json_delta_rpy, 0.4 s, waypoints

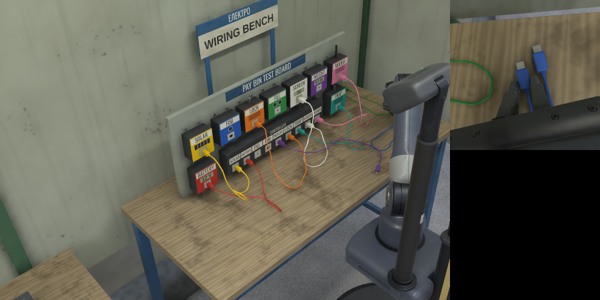R 453 -516 15, 15 -48 -86, -95 -30 0, 20. Base. Camera -602 1150 1242, 67 -46 -58, -62 -78 -8

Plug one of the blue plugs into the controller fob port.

{"arm": {"position": {"x": -0.9, "y": -0.8, "z": 3.2}, "rotation": {"roll": -0.1, "pitch": 0.2, "yaw": -0.1}, "grip": 0.00}, "base": {"forward": 0.2, "left": 0.0, "turn_left": 0.0}}
